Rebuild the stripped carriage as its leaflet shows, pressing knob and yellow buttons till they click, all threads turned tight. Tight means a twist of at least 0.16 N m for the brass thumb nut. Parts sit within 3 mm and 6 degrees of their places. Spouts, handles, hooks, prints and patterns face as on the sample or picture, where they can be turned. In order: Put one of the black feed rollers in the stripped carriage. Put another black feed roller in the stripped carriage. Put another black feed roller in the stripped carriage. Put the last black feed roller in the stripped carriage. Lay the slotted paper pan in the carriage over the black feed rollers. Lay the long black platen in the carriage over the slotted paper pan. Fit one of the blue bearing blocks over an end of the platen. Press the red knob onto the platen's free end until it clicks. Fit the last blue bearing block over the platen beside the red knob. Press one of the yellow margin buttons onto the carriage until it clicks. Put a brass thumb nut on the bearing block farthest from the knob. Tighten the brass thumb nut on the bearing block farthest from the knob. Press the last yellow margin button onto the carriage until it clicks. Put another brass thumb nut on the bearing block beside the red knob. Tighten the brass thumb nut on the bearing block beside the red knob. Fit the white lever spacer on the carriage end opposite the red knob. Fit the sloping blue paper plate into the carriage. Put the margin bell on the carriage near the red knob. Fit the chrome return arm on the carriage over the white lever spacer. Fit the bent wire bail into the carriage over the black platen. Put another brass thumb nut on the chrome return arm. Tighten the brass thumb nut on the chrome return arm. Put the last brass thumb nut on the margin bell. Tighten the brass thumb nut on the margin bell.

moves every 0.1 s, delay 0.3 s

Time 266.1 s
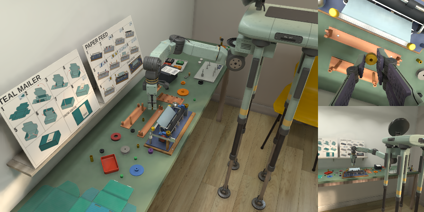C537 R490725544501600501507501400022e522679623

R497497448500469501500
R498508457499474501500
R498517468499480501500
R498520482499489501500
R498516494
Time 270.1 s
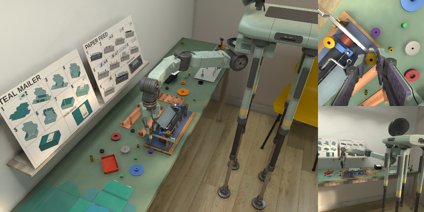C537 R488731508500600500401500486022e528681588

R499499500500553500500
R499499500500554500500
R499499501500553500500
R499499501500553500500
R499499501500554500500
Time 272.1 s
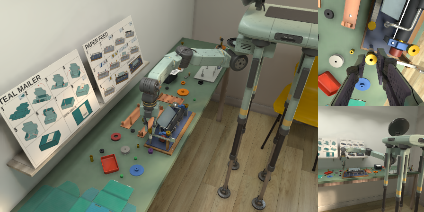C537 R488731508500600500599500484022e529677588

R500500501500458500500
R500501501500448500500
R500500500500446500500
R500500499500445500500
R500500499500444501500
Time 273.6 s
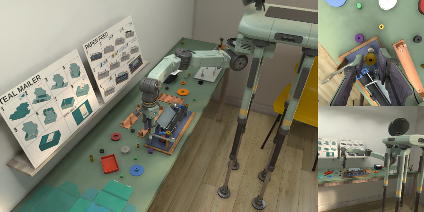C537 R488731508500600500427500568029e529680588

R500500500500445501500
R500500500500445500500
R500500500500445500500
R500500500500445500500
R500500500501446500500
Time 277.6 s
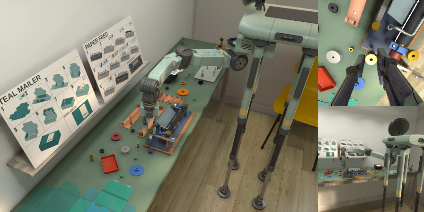C537 R488731508500600500599500513029e529678588

R500500500500444500500
R500500500500444500500
R500500500500444500500
R500500500500445500500
R500500500500445500500
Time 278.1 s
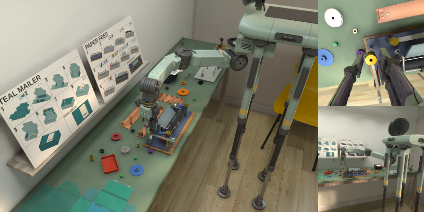C537 R488731508500600500541500591029e529679588

R500500500500445500500
R500500500500445500500
R500500500500445500500
R500500500500444500500
R500500500500445500500
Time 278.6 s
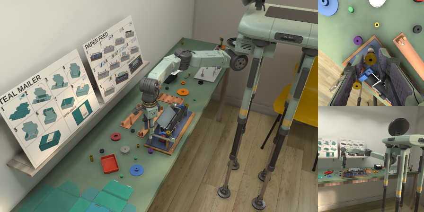C537 R488731508500600500443500582029e529681588

R500501500500445500500
R500501500500445500500
R500500500500444500500
R500499500500444500500
R500500500500445500500
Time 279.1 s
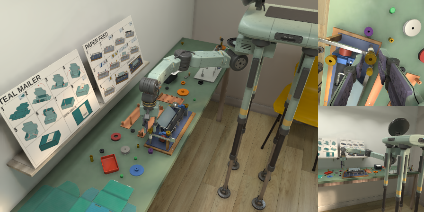C537 R488731508500600500400500493029e528682588

R500500500500446500500
R500500500500454500500
R500500500500467500488
R500500500500494500500
R500500500500521500500
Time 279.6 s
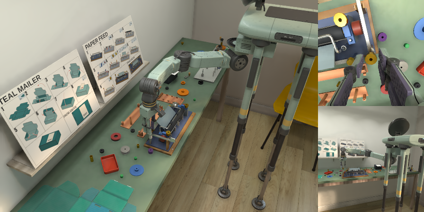C537 R488731508500600500454500411029e528682588

R500500500500540500500
R500500500500551500500
R500500500500555500492
R500500500500556500500
R499500500500555500500
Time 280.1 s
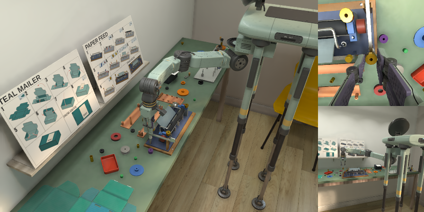C537 R488731508500600500435500424022e528682588

R499500500500556500500
R499500500500555500500
R499500500500555500500
R499500500500555500500
R499500500500556500500
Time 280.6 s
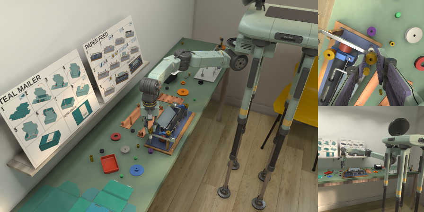C537 R488731508500600500402500517022e528681588

R499500500500555500500
R499500500500556500500
R499500500500555500500
R499500501500555500500
R499500501500556500500
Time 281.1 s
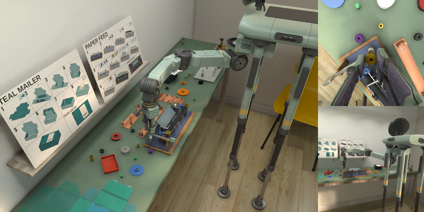C537 R488731508500600500465500594022e529680588

R499500501500555500500
R499500501500556500500
R499500501500556500500
R499500501500556500500
R499500501500553500500
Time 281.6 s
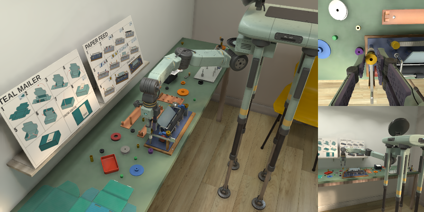C537 R488731508500600500562500579022e529678588

R499500501500546500500
R499500501500537500500
R500500501500520500500e499502500
R500500501500507500500
hold
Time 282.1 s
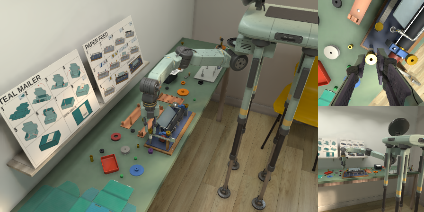C537 R488732508500600500600500496022e530677588

hold
R500500501500486500510
R500500501500470500507
R500500501500457500500
R500500500500449500500
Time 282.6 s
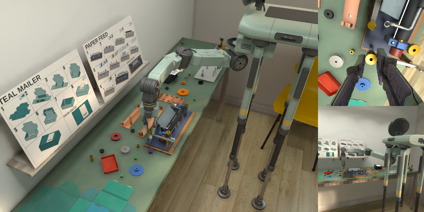C537 R488732508500600500599500486022e529677588

R500500500501445500500
R500500500501445500500
R500500499500444500500
R500500500500446500500
R500500500500444500500
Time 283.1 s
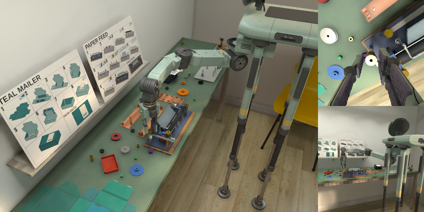C537 R488731508500600500574500567029e529679588

R500500500500445500500
R500500500500444500500
R500500500500445500500
R500500500500446500500
R500500500500444500500
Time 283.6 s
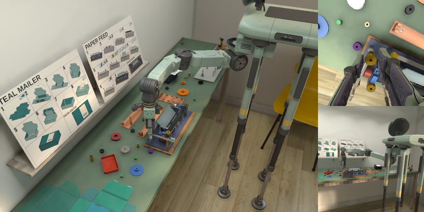C537 R488731508500600500480500598029e529680588

R500500500500444500500
R500500500500445500500
R500500500500446500500
R500501500500445500500
R500501500500445500500
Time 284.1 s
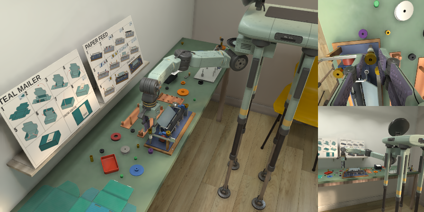C537 R488731508500600500405500533029e528681588

R500500500500444500500
R500499500500444500500
R500500500500447500500
R500500500500453500500
R500500500500466500488
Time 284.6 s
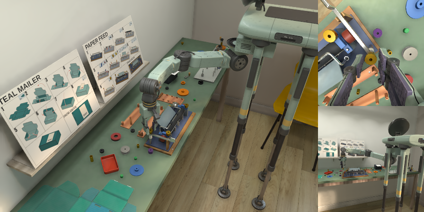C537 R488732508500600500423500436029e528682588

R500500500500494500500
R500500500500521500500
R500500500500540500500
R500500500500551500500
R500500500500555500492
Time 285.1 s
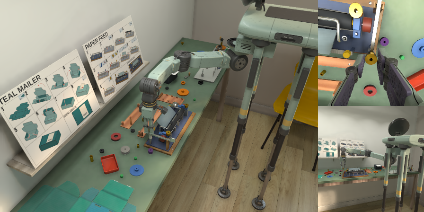C537 R488731508500600500464500407023e528682588

R499500500500556500500
R499500500500555500500
R499500500500557500500
R499500500500556500500
R499500500500556500500
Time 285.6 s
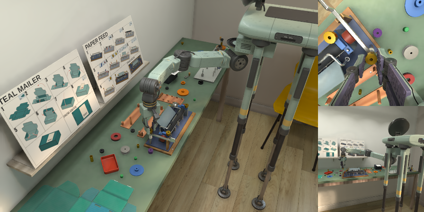C537 R488732508500600500403500476022e528681589

R499500500500555500500
R499500500500556500500
R499500500500555500500
R498500500500556500500
R498500501500555500500
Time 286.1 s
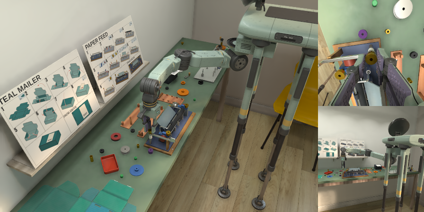C537 R488732508500600500430500571022e529680588

R499500501500555500500
R499500501500557500500
R499500501500555500500
R499500501500556500500
R499500501500555500500
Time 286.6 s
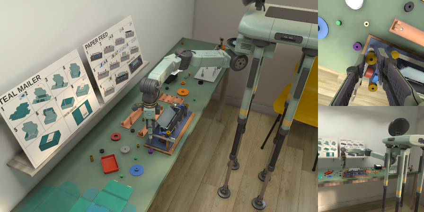C537 R488732508500600500525500597022e529679588

R499500501500555500500
R499500501500552500500
R500500500500482500500
hold
R500500500500475500504
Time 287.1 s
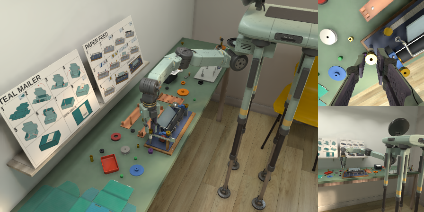C537 R488732508500600500596500529022e529677588

hold
hold
R500500500500507500500
R500500499500513500500
R500500499500515500500
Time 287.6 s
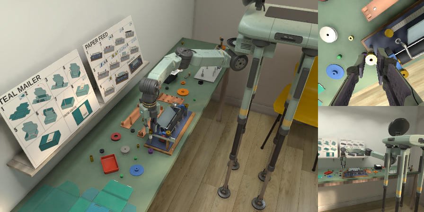C537 R488732508500600500586500552022e529678588

R500500499500512500500
R500500500500507500500
R500500500500503500500
hold
hold
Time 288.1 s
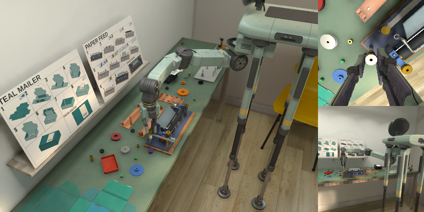C537 R488732508500600500594500534022e529678588

hold
hold
R501499499
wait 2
R501499499500504500500
R500499499500507500500
R501499499500508500500
R501499499500506500500
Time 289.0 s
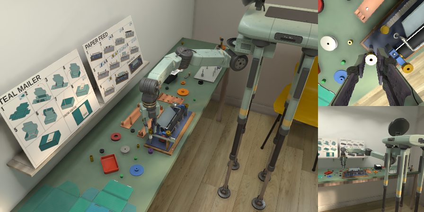C537 R488732508500600500595500532022e529678588

R501499499499504500500
hold
hold
R501499499500501500510
R501499499500501500508
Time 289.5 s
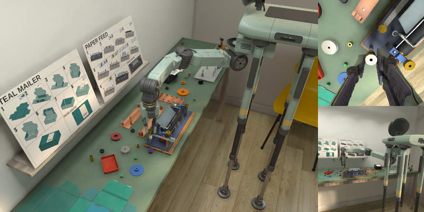C537 R488732508500600500597500524022e529677588

R500499499
hold
hold
hold
hold
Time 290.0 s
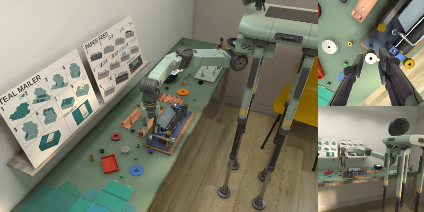C537 R488731508500600500597500523030e530677588

R501491501
R501482506500498500503
R504479523501493500503
R508482541501488500503
R511489555502485499500
R513496562503482499500
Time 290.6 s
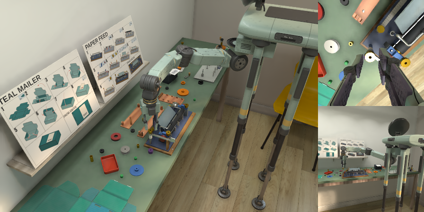C537 R489725512500600501596500528033e529674592

R513501565503481499500
R513503567502481499500
R514503567503481498500
R514503565503481498500
R514503566503481498500e513503560
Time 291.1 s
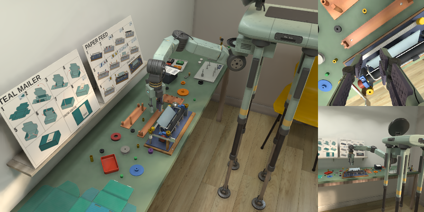C537 R495723545499600504583499556033e526667628

R513503567503481498500
R513503567503481497500
R514503566503481497500
R514503566504481498500
R513503566504481498500e532510550
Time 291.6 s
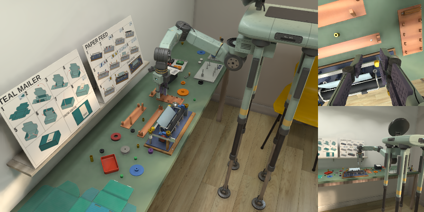C537 R502725580499600508558494581033e534668660

R513503566503481497500
R513503565503481497500
R514503566503481497500e546503541
R513503566503481497500e551495536
R513503565503482497500
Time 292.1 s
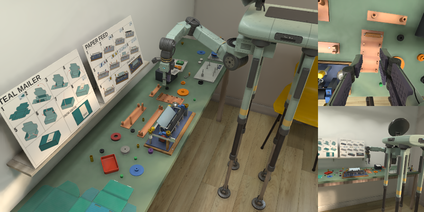C537 R509726615498599512526488596033e553673687

R513503565504482497500
R513503564504481497500e552498521
R513503566503481496500e555494517
R514502566503482496500
R513503564503482497500
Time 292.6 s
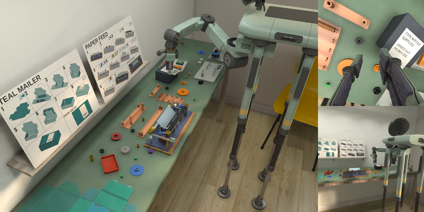C537 R516728650498599517491483598033e581673704

R513503564503481497500
R513503565504481496500
R513503564504482496500
R512503564503482496500
R512502564503482496500
